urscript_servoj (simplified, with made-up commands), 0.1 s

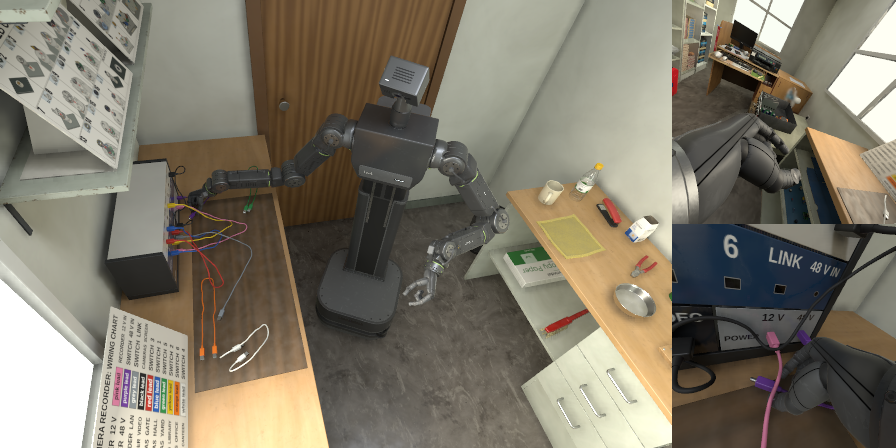R joints -5 27 59 73 6 -53 55, 265 -745 28, 41 -9 -91, -23 -97 0, 12, tips 13 22 105, 13 57 105, 6 36 62, -9 34 56, -18 33 50. L joints -1 47 -22 128 3 -43 125, 501 181 202, 56 -74 -37, -76 -64 11, 13, tips 13 -21 104, 13 -57 105, 5 -36 63, -8 -34 55, -18 -33 50. Torso joints 809. Base. Camera 1190 46 1282, -64 -12 -76, -28 96 8
right: servoj([-0.0797, 0.4781, 1.0340, 1.2752, 0.1024, -0.9177, 0.9599])
right: rq_move(216)
right: set_thumb([0.013, 0.022, 0.105])
right: set_index([0.013, 0.057, 0.105])
right: set_middle([0.006, 0.036, 0.062])
right: set_ring([-0.009, 0.034, 0.056])
right: set_little([-0.018, 0.033, 0.050])
left: servoj([-0.0191, 0.8248, -0.3757, 2.2352, 0.0460, -0.7513, 2.1873])
left: rq_move(214)
left: set_thumb([0.013, -0.021, 0.104])
left: set_index([0.013, -0.057, 0.105])
left: set_middle([0.005, -0.036, 0.063])
left: set_ring([-0.008, -0.034, 0.055])
left: set_little([-0.018, -0.033, 0.050])
set_torso([0.809])
set_base([0.000, 0.000, 0.0000])

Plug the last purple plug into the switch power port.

right: servoj([-0.0781, 0.4676, 1.0439, 1.2585, 0.1301, -0.8552, 0.9584])
right: set_ring([-0.009, 0.034, 0.055])
left: rq_move(213)
left: set_middle([0.005, -0.037, 0.062])
left: set_little([-0.018, -0.033, 0.049])
set_base([0.000, 0.000, 0.0001])
